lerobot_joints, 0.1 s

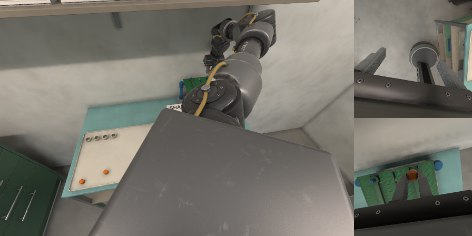R joints 67 105 -96 59 -51 13 112, 157 -911 240, 16 -27 -95, -87 -50 0, 21. L joints 125 38 -126 101 -73 24 148, 529 332 391, 0 0 -100, 0 -100 0, 110. Torso joints 928. Base. Head -70 51. Camera 76 -71 758, 22 -59 -78, -94 -34 0
{"right_j1.pos": 66.7, "right_j2.pos": 105.4, "right_j3.pos": -95.5, "right_j4.pos": 59.5, "right_j5.pos": -50.6, "right_j6.pos": 13.0, "right_j7.pos": 112.3, "right_grip.pos": 19, "left_j1.pos": 125.4, "left_j2.pos": 37.9, "left_j3.pos": -125.9, "left_j4.pos": 101.0, "left_j5.pos": -72.5, "left_j6.pos": 24.4, "left_j7.pos": 148.1, "left_grip.pos": 100, "t1.pos": 927.8, "forward.pos": 0.0, "left.pos": 0.0, "turn_left.pos": 0.0, "pan.pos": -70.0, "tilt.pos": 50.9}

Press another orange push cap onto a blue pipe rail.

{"right_j1.pos": 67.7, "right_j2.pos": 104.6, "right_j3.pos": -99.4, "right_j4.pos": 59.1, "right_j5.pos": -47.7, "right_j6.pos": 13.8, "right_j7.pos": 113.6, "right_grip.pos": 0, "left_j1.pos": 125.4, "left_j2.pos": 37.9, "left_j3.pos": -125.9, "left_j4.pos": 101.0, "left_j5.pos": -72.5, "left_j6.pos": 24.4, "left_j7.pos": 148.1, "left_grip.pos": 100, "t1.pos": 927.8, "forward.pos": 0.0, "left.pos": 0.0, "turn_left.pos": 0.0, "pan.pos": -69.9, "tilt.pos": 50.9}
